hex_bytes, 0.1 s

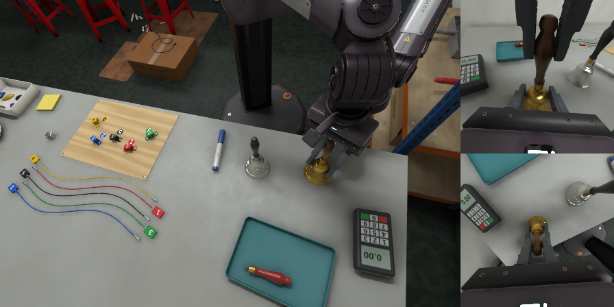R 147 480 256, 0 100 0, -73 0 69, 21. L 144 574 253, -63 45 -64, -71 0 70, 46. Camera 618, -13 87 47, 99 15 0

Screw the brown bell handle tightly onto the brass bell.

8008008008017FEA51D808008008008008008009C7
